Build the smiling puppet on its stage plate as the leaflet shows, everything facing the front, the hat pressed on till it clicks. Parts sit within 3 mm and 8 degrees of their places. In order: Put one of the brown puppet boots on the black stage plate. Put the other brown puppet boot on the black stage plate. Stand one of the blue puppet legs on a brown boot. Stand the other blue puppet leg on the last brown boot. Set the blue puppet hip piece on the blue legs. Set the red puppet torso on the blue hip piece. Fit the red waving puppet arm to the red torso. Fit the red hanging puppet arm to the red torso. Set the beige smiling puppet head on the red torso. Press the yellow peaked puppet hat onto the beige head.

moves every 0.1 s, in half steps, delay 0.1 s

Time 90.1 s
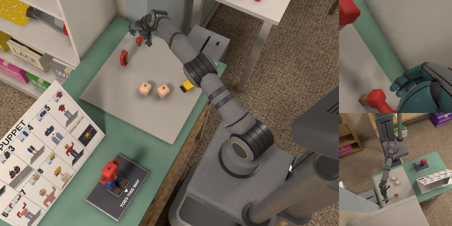C563 R478786485511597521412500547035t513517604i518563605m503565605e531717398

hold
hold
hold
hold
Rt500503500i500498500m500496499
R500500500t500509500i500492500m500491499
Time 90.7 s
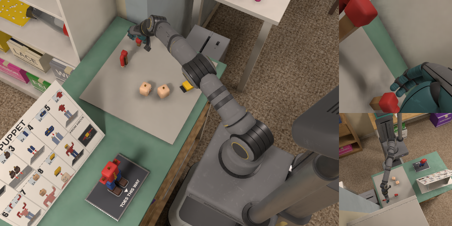C563 R478788484511597521412500547041t512513604i518566605m503567606e530717398

Rt500512500i500488500m500487499
Ri500489500m500490500
Rt501509498i500495499m500498499
Rt500498500i500499500m501500500
Rt502512496i499492497m501495498
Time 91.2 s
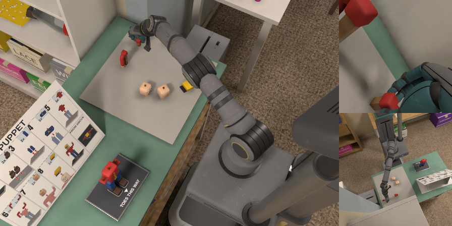C563 R478788484511597521412500547020t512523604i518556605m503556605e530717398

Rt503527489i499481493m501489497
Rt505538480i499474488m500486494
hold
Rt505537480i499475488m500486494e511496507
Rt505536481i499475489e523492514
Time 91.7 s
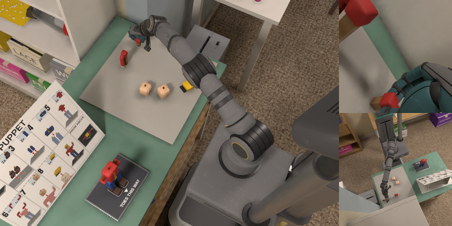C563 R478788484511597521412500547016t512526603i517553604m503554604e530717398

Rt505533483i499477490m501487495e528492518
Rt504530486i499480492m501489496e531494519
R502486499t504523491i498484494m500491497e528488515
R499462498t503517494i496488496m500495498e523480507
R498428494t502513496i496491497m500496498
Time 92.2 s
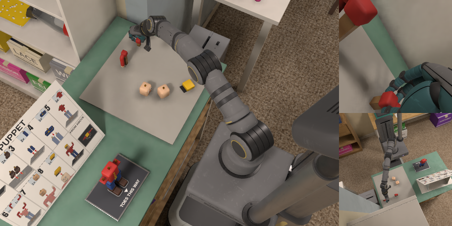C563 R478788484511597520412500547015t512526604i521553605m503553605e536715401

R496392486502500499500t502510498i497493498m501497499
R488380463t501505499i499496499m501498499
R475388426t502507498i499495498
R462408387501502497500t501509498i499494498m500497499
R454434359502502496500t502513496i499492497m500496498
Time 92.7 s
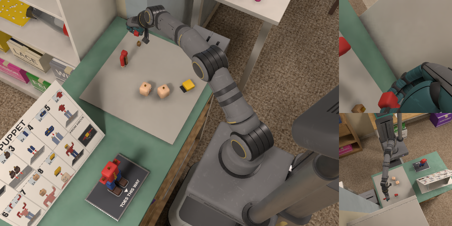C563 R475767475512597522412500547017t513524604i518554605m504554605e536700392

R448452343t502520493i499487495m500493497
R447466337503502498500t503527489i499482493m501491496
R448472334503502498500t503528488i499482493
R449474333i499481492m501490496
R454474333503502498500i499481493
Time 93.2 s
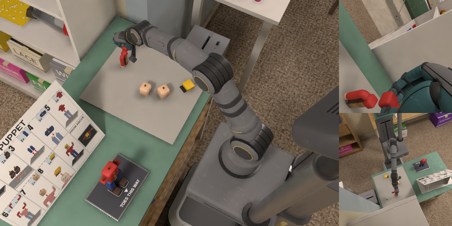C563 R466759446513596524412500548015t512525604i517553605m504553604e535685370

R460474331t503525490i500482494m500491497
R466474330502502496500t503523491i500484495m500492497
R475474329502502496500t503520492i500486495m500493497
R484474328t502516495i498489496m500494498
R494474329503502498500t502512496i499492497m500496498
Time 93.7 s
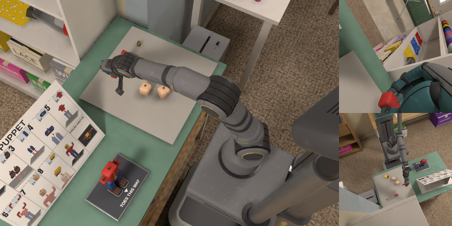C563 R459754409515595526413500549016t512525604i518553605m503553605e538679350

R503472328503502498500t502509498i499493498m501497499
R510474328503502498500t502508498i500494498
R517474328503502498500t501510498i500493498
R520474329502502496500t501514496i499491497m500495498
R524474331502502496500t502517495i499489497
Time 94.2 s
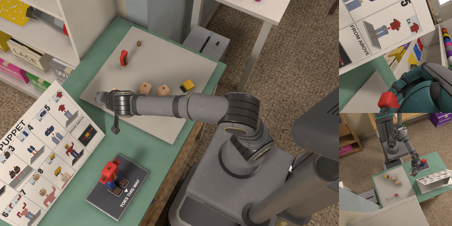C563 R460749379516595528413500550017t513524604i518553605m504553605e549675340

R524476336502502496500
R525478345503502498500m500494498
R520482360t502515495
R517494385t501513496i499490497
R513512416t501512496i499491497m501495498e498508463
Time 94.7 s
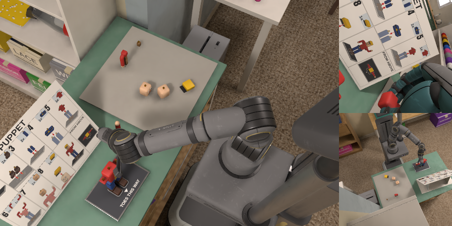C563 R465745348517594529414500551016t512524604i518553605m503553605e554674336

R510522444t501507498i500494498m501497499e496508467
R505520471i500495498e495506477
Rt501509498
Rt501512497i499493498
Rt501514497i499492498m500496499
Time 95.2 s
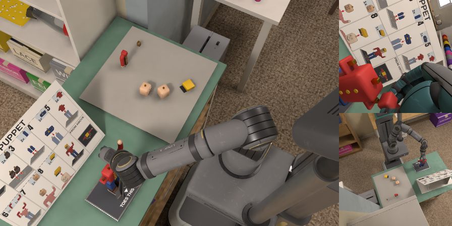C563 R467748339518594530414500551017t512523604i518553605m504553605e554675332

Rt501514496m500495498
Ri500491497
Rt501510497i500492498m500495498
Rt500509498i500493498m500496499
Rt500508498i499494499
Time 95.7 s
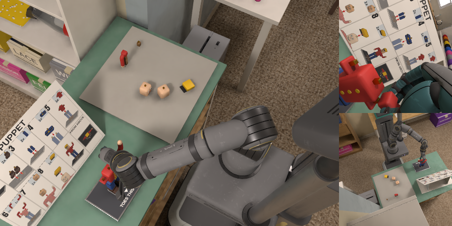C563 R467748339518594529414500551017t512524604i518553605m503553605e554675332

R500498504t500508498m501497499
Rt501507499i499495499
Rt501505499i500496499m501498499
Rt501504499i500497499m500498499
hold
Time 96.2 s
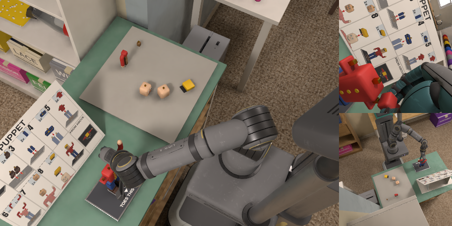C563 R467748339518594529414500551018t512523605i518553606m504553605e554675332

Rt500504499i500498499
R499500503500502500500t500505499
R499498503497506502500t500507498i500497499
R500498504494512506500t501509498i499495499
R502496506491516508500m500497499
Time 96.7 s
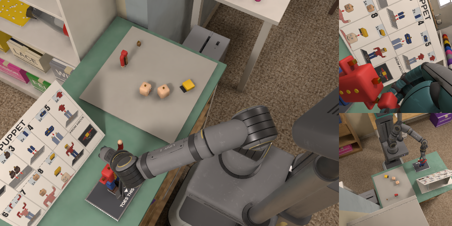C563 R467748339518594528415500553018t512523604i518553605m503553605e554675332

R502498506489518509500t501510497i499493498
R500498507489518512500t501510498
R500498507489518512500t501509498i500494498
hold
R500498504494508506500t501508498
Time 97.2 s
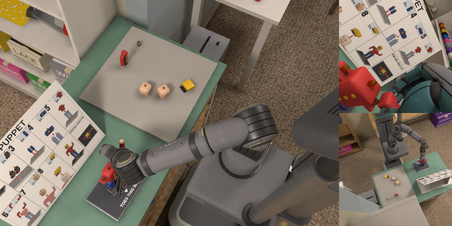C563 R467748339514597519422498563017t512524604i518553605m503553605e554674333

Ri500495499
hold
hold
Rt500507499
Rt500505499i499496499
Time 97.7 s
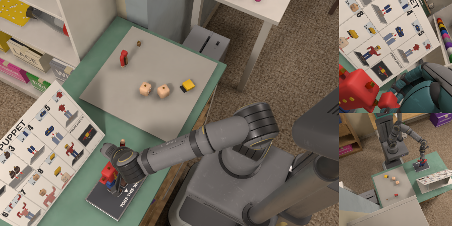C563 R467748339512598518423498564017t512524604i518553606m503553605e555674334

R500504500502498499500
R498508497503496498500t501504499i499497499m501498499
R498512497
R498514497
R498514501t500505499
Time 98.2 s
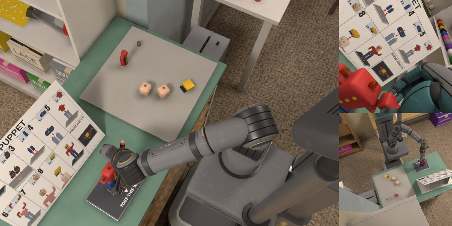C563 R467749339513597519422498563018t512522605i517553605m504553605e554675332

R498516501t500508498m500498499
R498516501i500496499
R500518500t501509498
R501512502i500495498m500497499
Rt501509498
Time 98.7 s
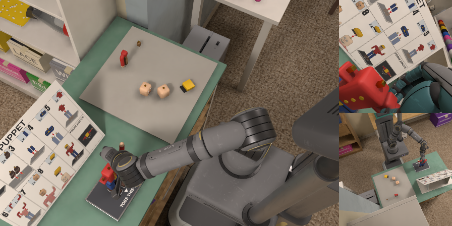C563 R467752339513597520422498563017t512523604i518553606m504553605e553675331

R499502503
Rt501510498i500494499m500496499
Rt502512497i500493498m500496498
Rt502513496i499492498m500495498
Rt501511497i499493498m500496498
Rt500504499i500498499m500499499
Rt500499500i500501500m500501500
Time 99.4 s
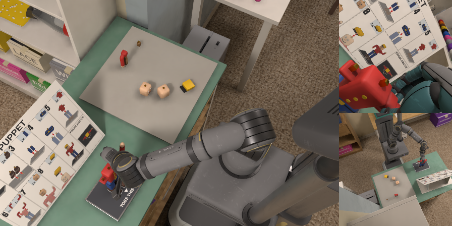C563 R467753339513597520422498563018t512523604i518554605m503553605e553675331

Rt500498500i500501500m500501500
Rt500498500i500502500m500502500
Rt500498500i500503500m500503500
Rt500495500i500506500m500506500
Rt501490500i500510500m500511500
Ri500509500
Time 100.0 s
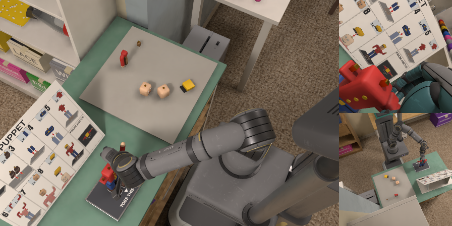C563 R467753339513597520422498563026t511519604i518558605m503558605e553675331

Rt501494500
Ri500503500
hold
R501496502
R501478502
R499452503
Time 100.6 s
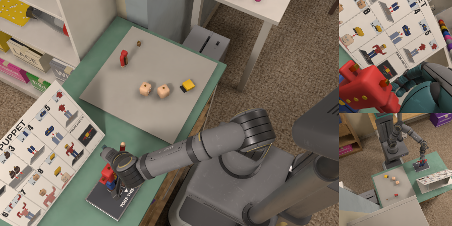C563 R467753339513597520422498563042t512512604i518566605m503566605e553675331

R499418506
R500394512502498499500
R499396543502496496500
R500414583504496495500
R499456621506494494500
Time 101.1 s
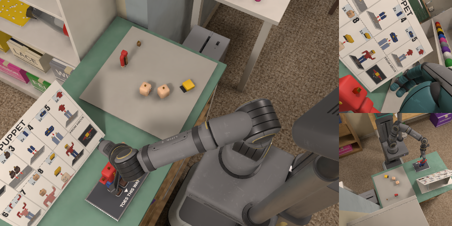C563 R466737341513597520421498562042t512512604i518566605m503566605e557673339

R498496643506494494500
R498526655507492493500
R499542656507492493500
R500548658507492493500
R500548658507492496500
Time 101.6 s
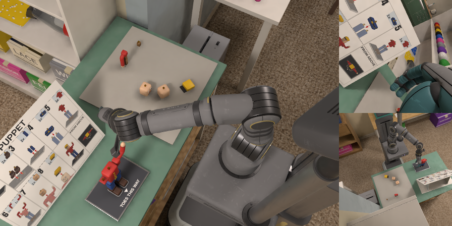C563 R465737369517595525418499558042t512512604i518566605m503566605e556672344

R500548658507492496500
R499548659507492496500
R499548659508492495500
R499550659508492495500
R499550659510492496500
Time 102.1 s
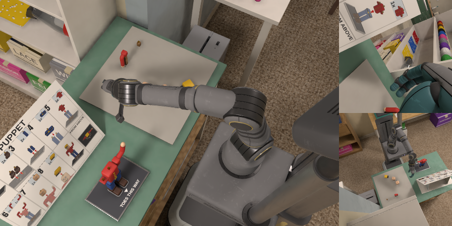C563 R465747400519593530415500553042t512512604i518566605m503566605e545675344

R499550659508492497500
R499550659508492497500
R499550659507492496500
R498550655507494496500
R498550648505494497500
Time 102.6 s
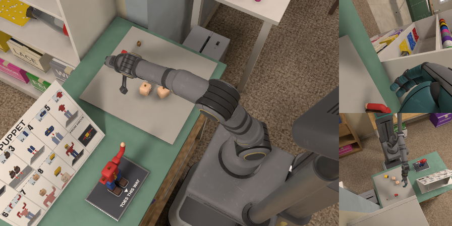C563 R464756431521591536413501549042t512512604i518566605m503566605e532683358

R499546633504496500500
R499544614503496501500
R499542585
R500542559
R500532533
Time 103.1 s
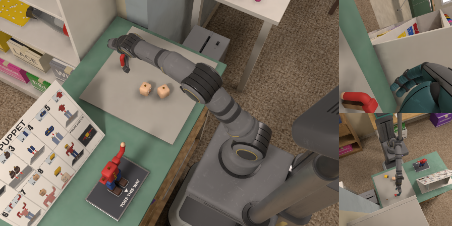C563 R464766455521590539412501547042t512512604i518566605m503566605e527693374

R499520517
hold
hold
hold
hold
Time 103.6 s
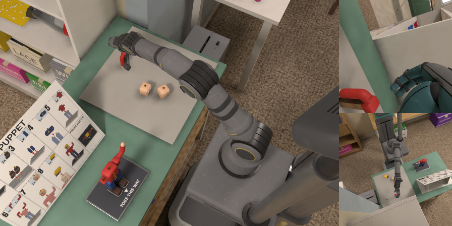C563 R463769457521590539412500547042t512512604i518566605m503566605e526694376

hold
hold
R501500497
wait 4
R501514502
R501528502498498501500
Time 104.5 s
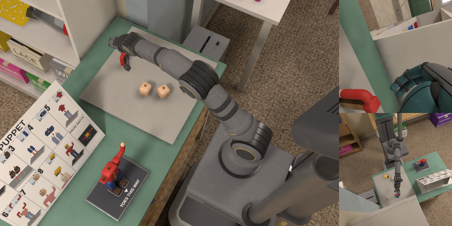C563 R463769457521590539412500547042t512512604i518566605m503566605e526694375

R502540503
R502542503
R501536502
R503528501
R502518499
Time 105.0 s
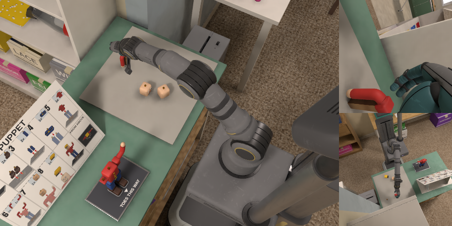C563 R464776457520590539411500546042t512512604i518566605m503566605e525697377

hold
R500504500
hold
hold
hold
Rt500504500i500497500m500498500
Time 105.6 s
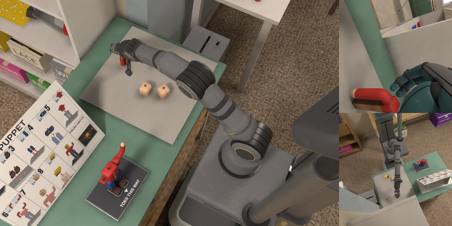C563 R464778457520590539411500546041t512512604i518566605m503566605e525698377

Rt500509500i500492500m500492500
Rt500513500i500488500m500489500
Ri500489500m500489500
Rt501510498i500493499m500497500
Rt501500500i500499500m500499500
Rt501508498i500493498m500497499
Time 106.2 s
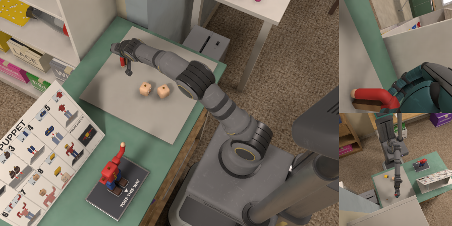C563 R464778457520590539411500546020t513524604i518556605m503556605e525698377

Rt502523491i499482494m501491497
Rt505537481i499473488m501486494
Rt505536480
R500496500t505534483
R498478489t503528487i500479491m500490496
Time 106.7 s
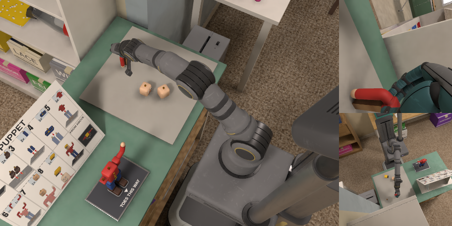C563 R464778457520590539411500546016t513526604i517554605m504554605e525698377

R492458472t502520492i501484494m500492497
R480444439t501515495i500488496m500495498
R470440408t501511497i498493498m500496499
R460442381498502501500t501508498i498495499m500497499
R454442363t501508498i499496499
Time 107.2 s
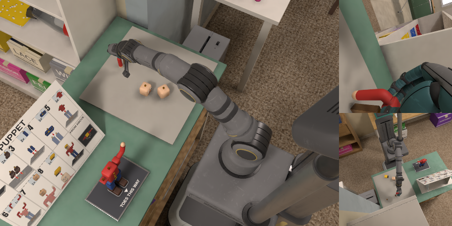C563 R461769448520590539411500546016t513525604i519552605m503555605e525691367

R452444353t501509498i499494499
R452444348496504500500t501510497i499493498m501496499
R455444346t501514496i499491497m501495498
R457444345496504500500t501513496
R463446344m500494498e522486415
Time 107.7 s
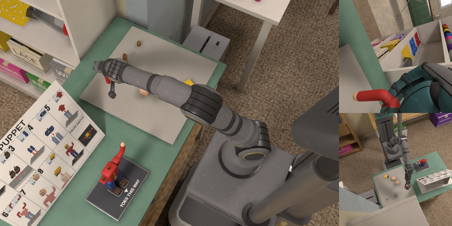C563 R452758418520591537412500547016t513525604i518552605m504554605e528686348

R467444343497502502500e526488422
R476444342497502502500t502514496i499491497
R485444341497502502500
R494444341497504502500
R503444340
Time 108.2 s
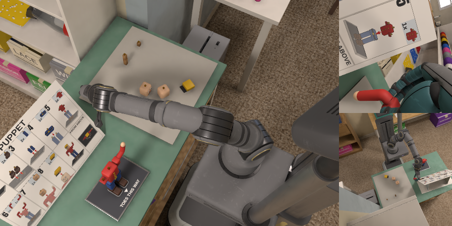C563 R447748387519592535413500548016t513525604i517552605m503554605e535683334

R513444341496504500500t501513496i500492497
R520444341496502500500t500512497i500492498m500496499
R524446343496502500500
R528446343497502502500
R528448343497504502500t500511497i500493498
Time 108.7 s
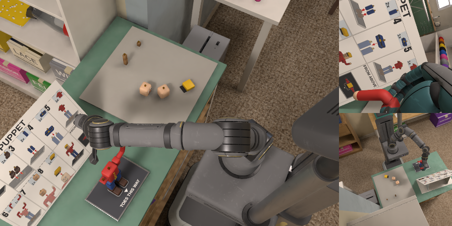C563 R450736352518593532413500550016t512525604i518552606m503554605e544680327

R531456343t500508498i500495499m501496499
R528486353496502500500t500506499i500496499m501497499
R527520370t500504499i500497499
R518558408497502499500t500503499i500498499m500498499
R512582448i500499499
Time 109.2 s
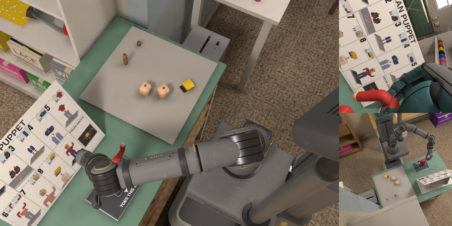C563 R456734324517594530414500551017t512523605i518552605m504554605e547682320

R505586478t501503499
R503574493t501506499i499498500e497516476
R500550500t501509498i499495499m500497499
Rt501513497i499493498m500496498
Rt501511497
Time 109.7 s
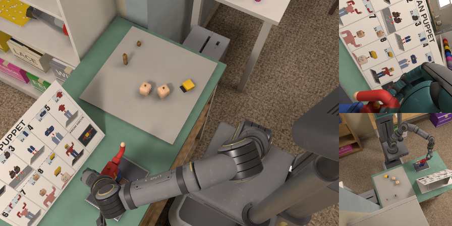C563 R457747321518594530415500552017t513524604i518553606m503554605e546685315

Rt500509498i500494498
Rt500508498m500496499
Ri500495499m500497499
Rt500507498i499496499
hold
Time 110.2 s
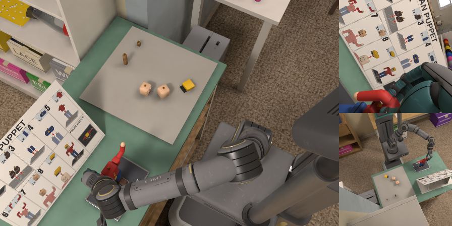C563 R457748321518594530415500552016t513524604i518552606m503554605e546685315

Rt500506499i500496499
R500498504t500505499i500497499
Rt500506499
Rt500505499m501498500
hold
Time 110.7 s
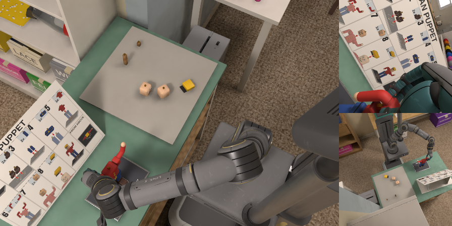C563 R457748321518594529415500552017t513524605i518552605m503554605e546685315

hold
R500500507493490507500
R501500509486480511500
R501502509486480511500
R502504506
